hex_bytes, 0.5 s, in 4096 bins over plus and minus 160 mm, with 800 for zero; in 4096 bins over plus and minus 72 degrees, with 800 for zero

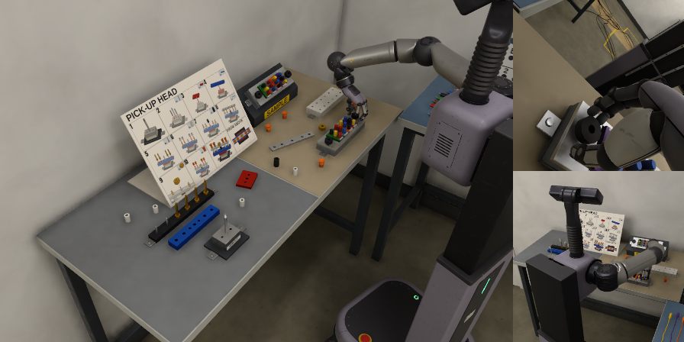R 353 937 1396, -1 100 0, 71 1 -71, 33, tips 13 16 105, 20 62 105, 5 62 105, -8 34 55. Base. Camera 1833, 0 65 76, 100 0 0

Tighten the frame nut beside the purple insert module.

8077FB803800806155968800800800800800800800800800800800800800800800
